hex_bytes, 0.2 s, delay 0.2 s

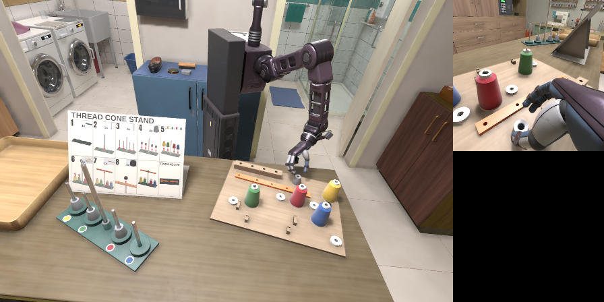R 328 597 676, 12 82 -56, -98 0 -22, 38, tips 13 14 104, 20 64 105, 5 65 105, -8 33 55, -18 33 50. Base. Camera 1516, 5 61 79, 100 -7 0

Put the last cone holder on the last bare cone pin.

79A8008B5800800800875800800800800800800800800800800800800800800800800800800
